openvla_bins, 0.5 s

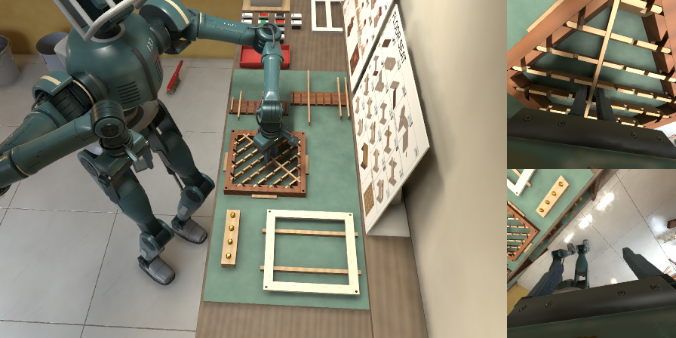R -289 27 1089, 2 62 79, -55 67 -51, 110. L 56 -41 1514, 2 61 79, -75 53 -39, 18. Base. Camera 2057, -2 -62 -79

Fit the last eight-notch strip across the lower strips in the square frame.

128 128 128 128 128 128 255 132 109 119 128 132 133 42 128 128 128
